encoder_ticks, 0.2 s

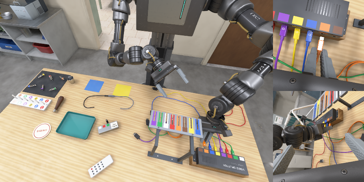R joints 31 6 -43 117 -32 -58 -79, 524 95 231, 64 68 -35, 25 -62 -74, 110. L joints 84 32 -110 80 -48 -20 -45, 673 283 58, 44 0 -90, 0 -100 -1, 10. Torso joints 822. Base. Camera 916 -4 693, -59 -13 -80, -21 98 0
2398,2117,1554,3378,1682,1387,1154,110,3008,2417,791,2957,1500,1821,1534,10,822,0,0,2048

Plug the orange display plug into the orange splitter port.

2398,2117,1554,3378,1682,1387,1154,110,3007,2414,794,2944,1503,1830,1532,0,822,0,0,2048
